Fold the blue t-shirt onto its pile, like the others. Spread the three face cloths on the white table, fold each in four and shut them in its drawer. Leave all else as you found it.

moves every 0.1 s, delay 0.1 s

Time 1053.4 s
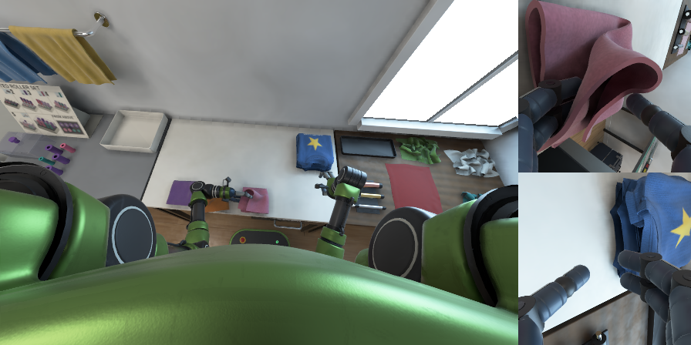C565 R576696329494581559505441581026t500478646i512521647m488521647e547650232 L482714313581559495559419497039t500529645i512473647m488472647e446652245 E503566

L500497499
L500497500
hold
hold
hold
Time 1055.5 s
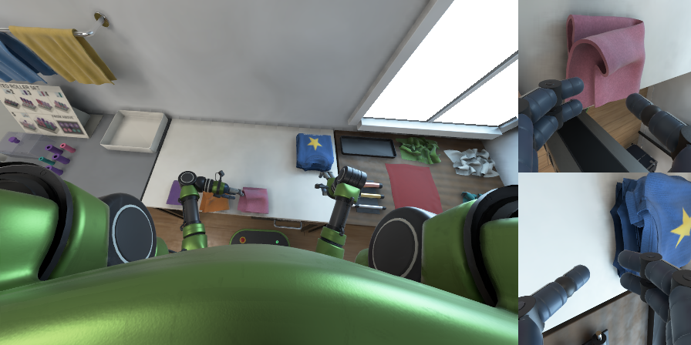C565 R576696329494581559505441581026t500478646i512521647m488521647e547650232 L471702314560580497579440488039t500528645i512473647m488472647e448651238 E503566

hold
L500499500
hold
hold
E498500
E486498
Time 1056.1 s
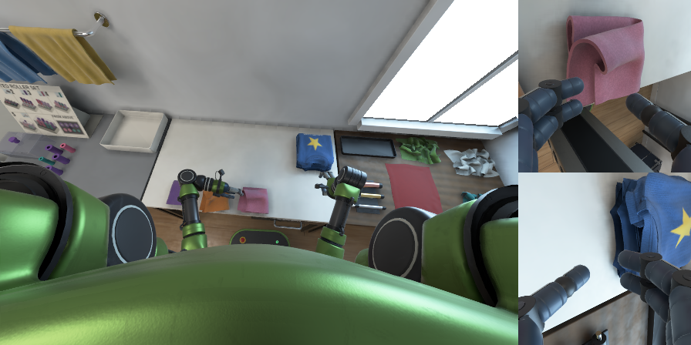C565 R576696329494581559505441581026t500478646i512521647m488521647e547650232 L471700314559581496580441487039t500528645i512473647m488472647e448651237 E503566

E463495
E433491
E402487
E376484
E356482
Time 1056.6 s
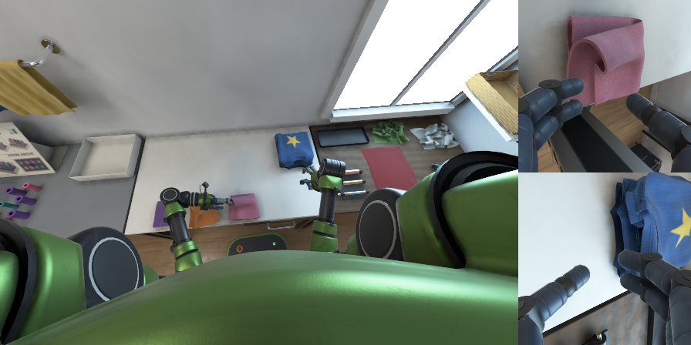C563 R552696345480581556485441579026t500478646i512521647m488521647e547651243 L453701305558581511581441506039t500528645i512473647m488472647e450651225 E489564

E345480
E341479
E347480
E361482
E383485
